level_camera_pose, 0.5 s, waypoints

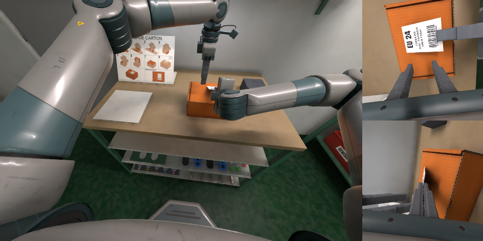R 171 337 488, 11 42 90, -5 91 -42, 0. L 111 315 551, 0 100 4, -12 4 -99, 47. Base. Head 6 49. Camera 496, 0 75 66, 100 0 0
R543584372511542590495591458000 L528579388500600504488504401047 B500500500 E500500

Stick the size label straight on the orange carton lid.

R543592370511543590495590458000 L543588386500600503488503401046
